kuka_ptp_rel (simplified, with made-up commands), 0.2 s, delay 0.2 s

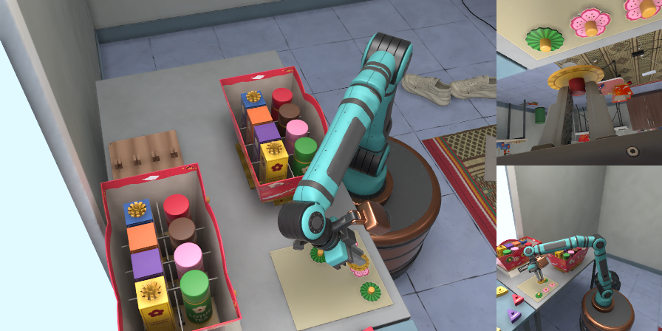R joints -26 12 90 38 100 -123, 578 402 101, -57 40 -72, -54 -84 -5, 15. Base. Camera 1160 734 1188, -38 -51 -77, -81 59 1

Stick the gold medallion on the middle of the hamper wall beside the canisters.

PTP_REL {A1 0.78, A2 -4.38, A3 3.34, A4 -0.51, A5 0.93, A6 -2.74}
GRIP(12.2)
